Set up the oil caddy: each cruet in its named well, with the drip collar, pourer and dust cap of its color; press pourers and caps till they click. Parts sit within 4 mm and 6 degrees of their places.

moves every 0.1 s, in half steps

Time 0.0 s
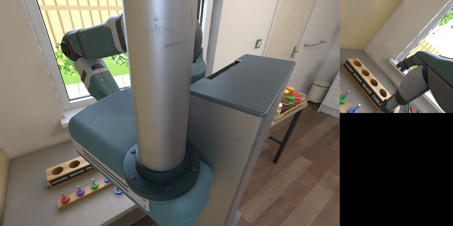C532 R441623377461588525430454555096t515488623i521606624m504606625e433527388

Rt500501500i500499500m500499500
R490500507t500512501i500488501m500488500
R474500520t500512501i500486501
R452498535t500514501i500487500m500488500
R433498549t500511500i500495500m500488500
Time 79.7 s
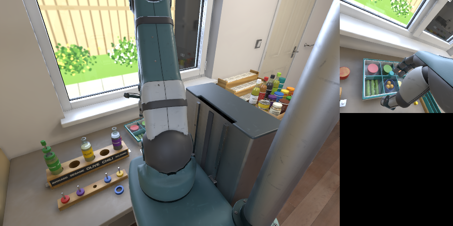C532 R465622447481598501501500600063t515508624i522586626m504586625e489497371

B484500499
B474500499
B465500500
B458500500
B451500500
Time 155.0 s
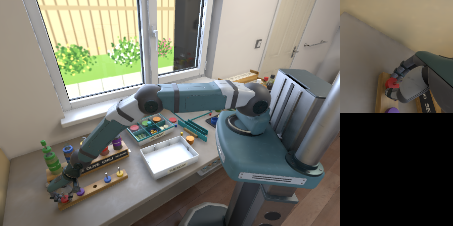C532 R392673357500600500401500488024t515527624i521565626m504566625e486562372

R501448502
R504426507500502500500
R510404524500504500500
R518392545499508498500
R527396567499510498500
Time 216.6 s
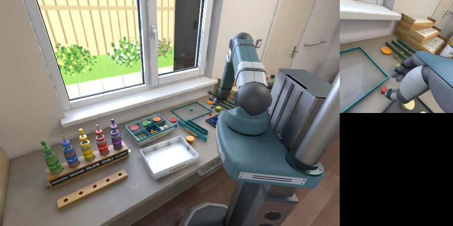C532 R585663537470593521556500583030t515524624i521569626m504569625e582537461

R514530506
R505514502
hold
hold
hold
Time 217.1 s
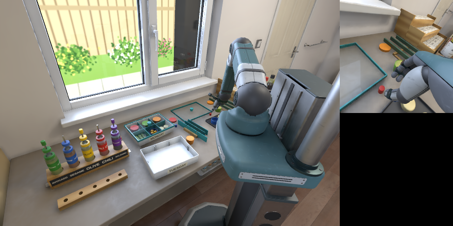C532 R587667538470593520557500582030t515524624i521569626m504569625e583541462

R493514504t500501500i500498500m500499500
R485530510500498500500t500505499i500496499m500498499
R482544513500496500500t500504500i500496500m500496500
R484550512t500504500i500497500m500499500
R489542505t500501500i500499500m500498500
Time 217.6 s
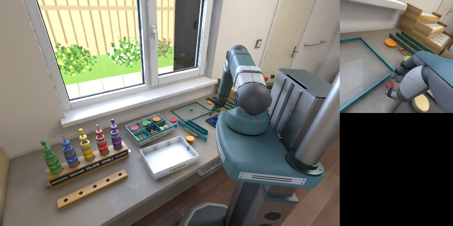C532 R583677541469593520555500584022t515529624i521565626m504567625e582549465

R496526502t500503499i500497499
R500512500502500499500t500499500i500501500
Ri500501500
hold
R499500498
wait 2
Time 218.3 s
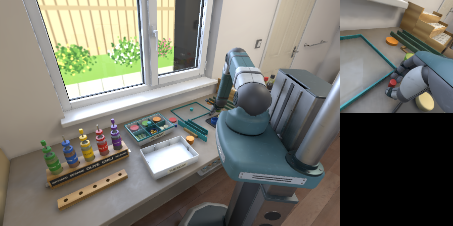C532 R583679541469593520555500584022t515528624i521565625m504565625e582552466

Rt500504500i500496500m500496500
hold
Rt500504500i500496500m500496500
Rt500504500i500496500m500496500
Ri500496500m500496500
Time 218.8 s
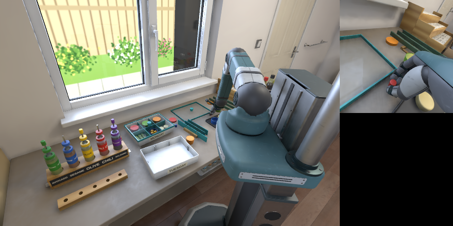C532 R583679541469593520555500584012t515533624i521560625m504560625e582552466

Rt500499500i500499500m500499500
Rt500503499i500498499
Rt501508497i500495498m500500499
Rt501512497i500493498m500498499
Rt501510497i499493498
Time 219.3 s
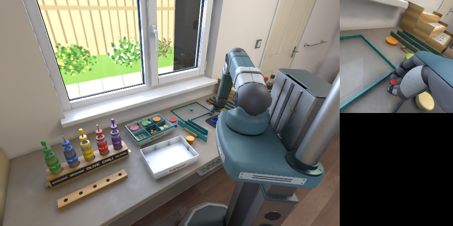C532 R583679541469593520555500584008t515536623i522560625m504559624e582552466

R500494500t501509497i499492497m500498499
R500480500t501509497i499491497m500497499
R499460498
R494438496t502510497
R480418487500496500500
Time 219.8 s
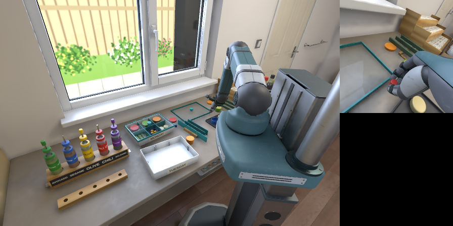C532 R582669540469593521554499584008t515535623i521559625m504558624e581545464

R460404473500494500500
R435408459498490501500
R414430444498484501500
R401450435500482500500
R394462434500480500500
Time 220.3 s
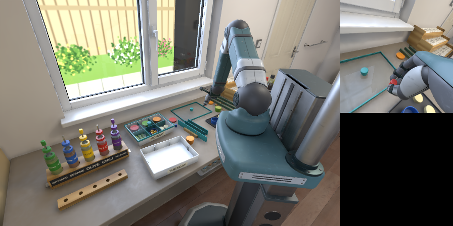C532 R563649525467593517544499590008t515535623i521559625m504558624e572522455

R391466433498478501500
R389468430497476499500
R389468430499474498500
R389470430499472498500
R388468431498470496500
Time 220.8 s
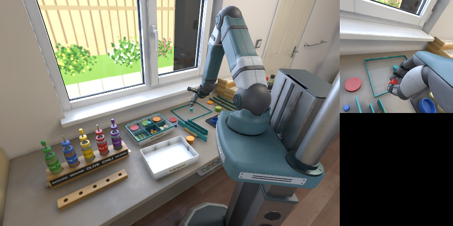C532 R536640506466594508521499598007t515536623i521558625m504558624e559510446

R388468431498468496500
R388468431498468496500
R388468431498466496500
R387468429500466496500
R387468429500464496500
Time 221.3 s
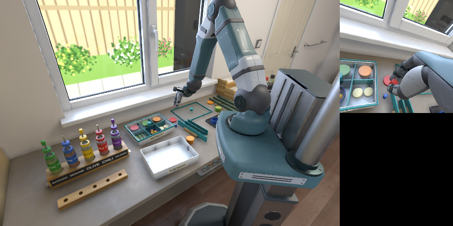C532 R509632486469595498491499600007t515536623i521558625m504558624e547502432

R386468427500464496500
R387468429500464496500
R386466427500464496500
R386466427500464496500
R385468425501464497500
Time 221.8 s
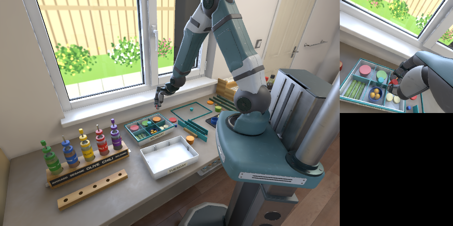C532 R481623467476597490459500591007t515536623i521558625m504558624e538496418

R385468425501466497500
R385468425501466497500
R387468424501468497500
R388468424499470498500
R387470424500472500500
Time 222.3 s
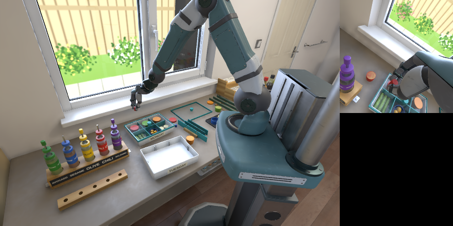C532 R453614447483597485434500575007t515536623i521558625m504558624e531495408

R387472424500474500500
R388474424500476500500
R391478424501478502500
R391482424501480502500
R401490431500482500500
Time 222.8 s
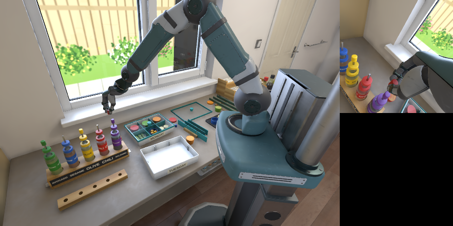C532 R425608427486597482420500560007t515536623i521558625m504558624e521499401

R418500442500486500500
R442508460499490503500
R468516476t501509498i499491497m500497499
R485514487
R496508496500498500500
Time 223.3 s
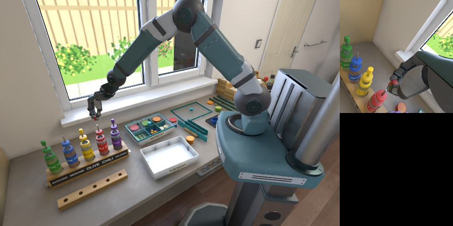C532 R415611419487597480416500555007t515535624i521558625m504557624e513505398

hold
hold
R499512498
R501522497
R501526497
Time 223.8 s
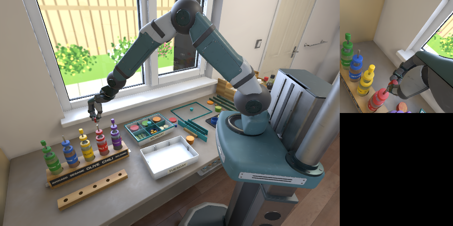C532 R415614419488597481416500554007t515535624i521558625m504557624e512506398

R500526500
R500526500
R500526500
R500524500
R501520502
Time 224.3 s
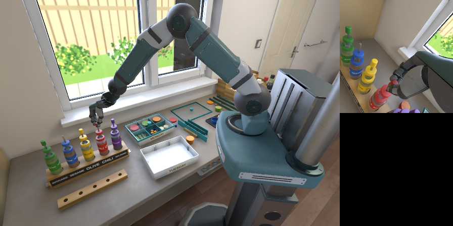C532 R415621419488597481416500554007t515535624i521558625m504557624e509510399

R500512500
hold
hold
hold
R500500500t501508497i500495498m500498499
R500498500t500503499i500498499m500499499
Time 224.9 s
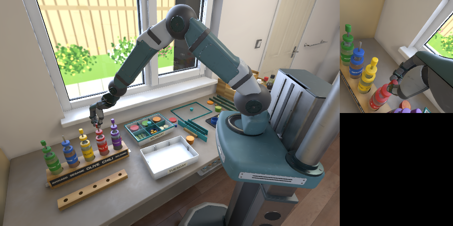C532 R415622419488597481416500554007t515535624i521558625m504557624e509510399

R500496500t500499500i500501500m500501500
R500496500t500497500i500503500m500503500
R500492500504494498500t500496500i500504500m500505500
R499486498509488496500
R499486498513482494500
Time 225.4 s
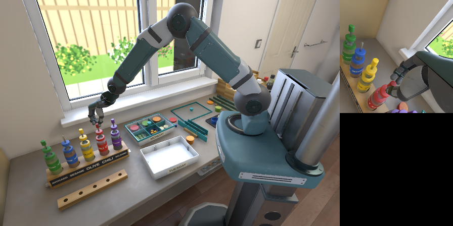C532 R415620419491598484413500549016t515531624i521562625m504562624e509509399

R499490498516476492500t500498500i500501500m500502501
R496492497518474491500i500501500
R496494497516474492500m500502501
R496494497514478493500i500501500
R496494497512482496500
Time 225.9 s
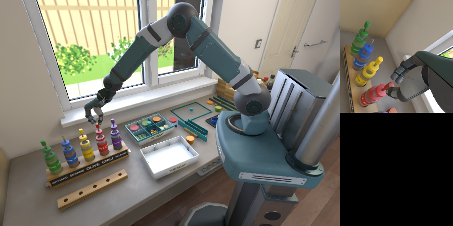C532 R414618419499600498404500528019t515529624i521564625m504564625e509509398

R499498498507490496500
hold
R500500500500500500500
hold
Rt500504500i500496500m500495500
hold
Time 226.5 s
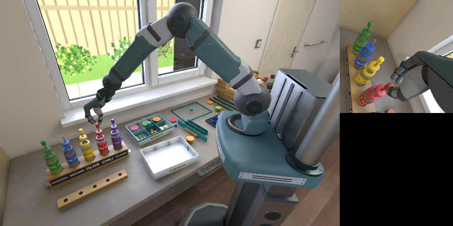C532 R414618419500600500403500525016t515531624i521562625m504562625e509509398

Rt500504500i500496500m500495500
Rt500503500i500496500m500495500
Rt500503500i500496500m500495500
Rt500503500i500496500m500495500
Rt500503500i500496500m500495500
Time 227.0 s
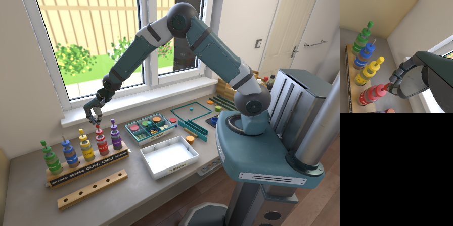C532 R414618419500600500403500525004t515536624i521556625m504554625e509509398

Rt500503500i500496500m500495500
R500502500t500504500i500495500
R500506500t500501500i500499500m500499500
R500512500t500505499i500496499m501498499
R500516500t500507498i500495498m500498499
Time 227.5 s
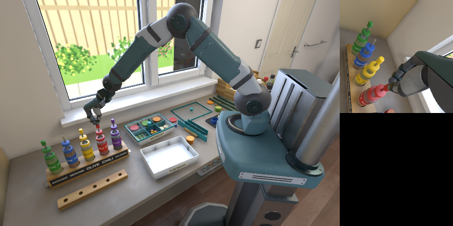C532 R414618419499600500403499525000t516539624i521551625m504549624e509509398

R502522499t500506498i500496499
R501526497m500498500
R501530497
R500534500t501506498
R500536500
